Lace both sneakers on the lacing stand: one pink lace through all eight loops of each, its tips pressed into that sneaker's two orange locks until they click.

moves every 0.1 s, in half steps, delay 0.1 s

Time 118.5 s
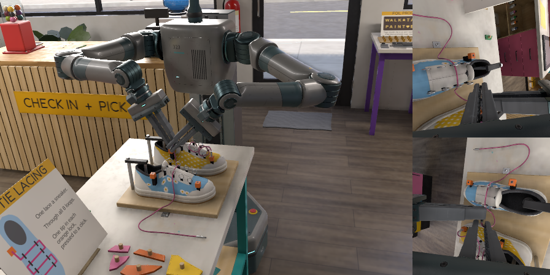C526 R465646543546588488415547522014e370590608 L462646536429569513433428517005e588610559

hold
R499498503
hold
L500498504500500500510
L500498504500500500507
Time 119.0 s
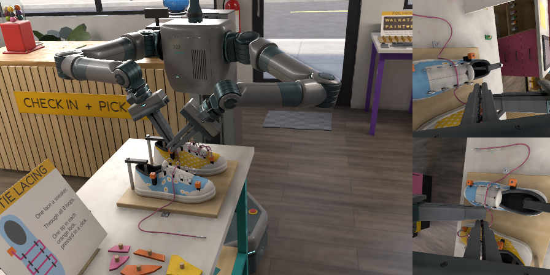C526 R465646543546588488415547522004e370590608 L462646536429569513433428517005e588610559

hold
hold
L500494496
L504488483
R500502506498500501500 L511488474500502500500
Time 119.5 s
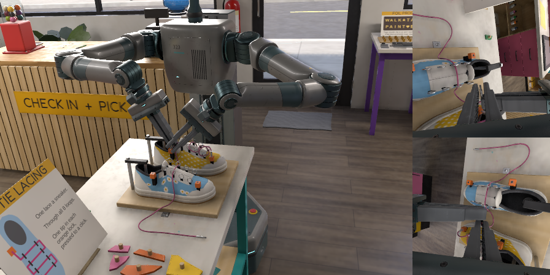C526 R465646543546588488415547522005e370590608 L462646536429569513433428517012e588610559

R501512513498498501500 L517496474502504499500
R499528518493492503500 L521510477502506499500
R496546521484484504500 L520524479504506499500
R491554516479480506500e482530509 L511528485504506499500
R489554511477478507500e482526509 L500528494
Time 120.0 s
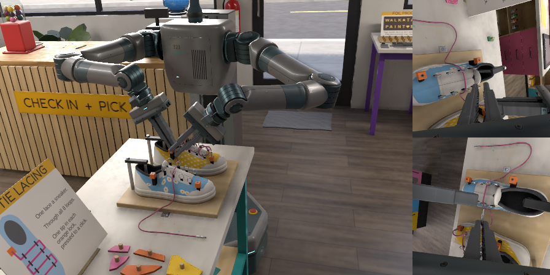C526 R465651545545588486413546515005e369591608 L466647530430569517433428518012e588611559

R491538504481480506500 L493520499
R493524503
L496504501499500498500
L499500503
hold
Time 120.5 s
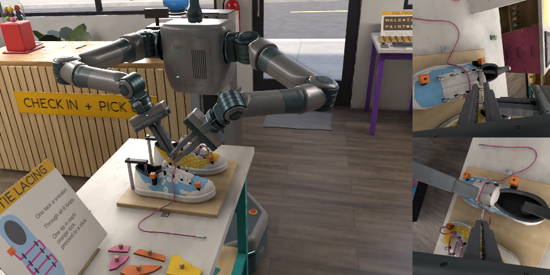C526 R463658546544588482411545502005e366595610 L465651529430569518433428518012e586613559

hold
hold
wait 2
R500496494496504500500
R498494484491506499500 L497498503
R496492474 L491506506
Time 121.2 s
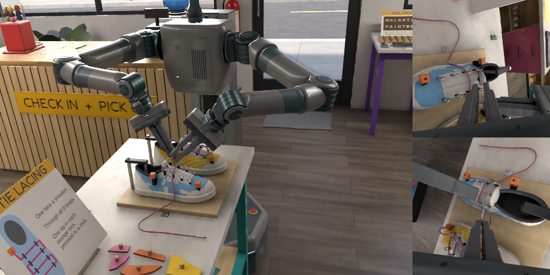C526 R463658545543588481411545502005e366595610 L465651530431570518433428518012e586612559

R495492467 L483514507
R496492469 L478520509501500502500
R497494475 L478522509
R497494486 L482516509
L487510512500500500500
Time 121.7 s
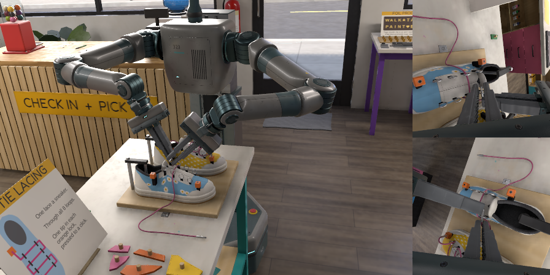C526 R463657539543587478411545502005e368595609 L462654530430569519433428518012e584614558

hold
L496500506500500500488
hold
hold
hold
R501498502499500498510
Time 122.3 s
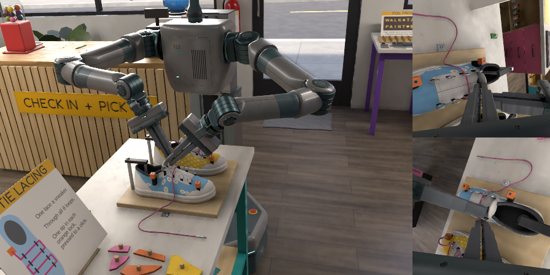C526 R462656539543587478411545503005e368595609 L461655531430569519433428517005e584615558

R501498502499500498507
R497496503 L498498501
R494486511 L498496490
R488472518 L499494481
R484462519 L504488479501496497500
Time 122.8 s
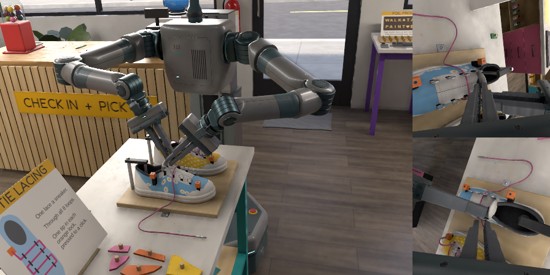C526 R462656539544587477411546502012e367595609 L461655531430569519433428517005e583615558

R479460517 L515486483506488493500e501482497
R477454512 L533490485517470484500e516470502
R473450502503502501500 L550498484530452477500
R471452486506504500500 L564512483543434468500
R471462466512508497500 L572524482551420460500
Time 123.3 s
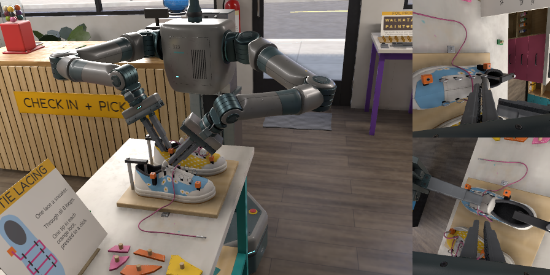C526 R458648541544587477411545503012e364590612 L465654526432572515427431503005e585611558

R470474447516510496500 L573532483556412456500
R472480436517512495500 L572534482557410455500
R473484429517512495500 L572532482557410455500
R476486430517514495500 L571532484556412458500
R480488439516512496500 L562528488547424462500e488478492
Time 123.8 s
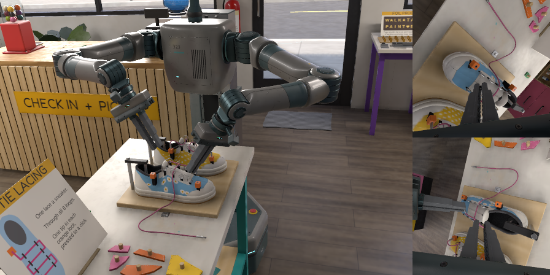C526 R453642531545588484413547513012e369589608 L480660522448585510430465438005e588605559

R483490453512510497500 L550524491537438470500
R489492472 L528524495524460480500
R493496488 L511526500
L499520503
L497514503
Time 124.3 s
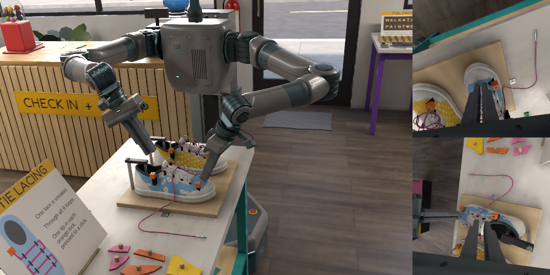C526 R450641521546588488415547522012e377589604 L489666520461591514457496410005e586602558

hold
L499502503500500500510
L499498503500500500507
hold
hold
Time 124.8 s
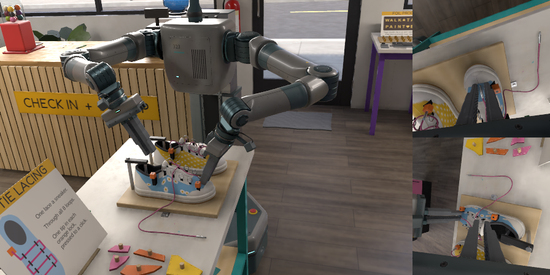C526 R450641521545588488415547522012e377589604 L489668520461591514458497409012e586603558

L497496503499500498500
L487496510495500493500
L476494514492500486500
L466492518
L468490517496500491500
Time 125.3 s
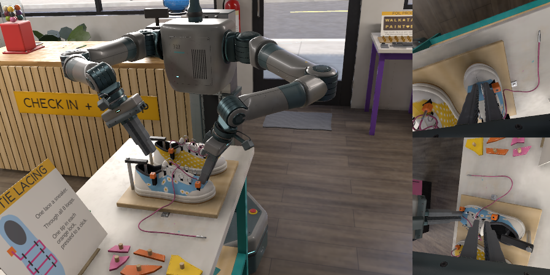C526 R450641521545588488415547522012e377589604 L487668521464592513458496409012e584603557

L476492514
L485494510
L491496506
hold
hold
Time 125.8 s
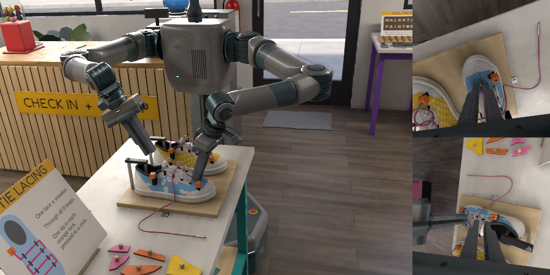C526 R450641521545588488415547522012e377589604 L483667523468594512458497409012e580601555

hold
hold
hold
hold
hold
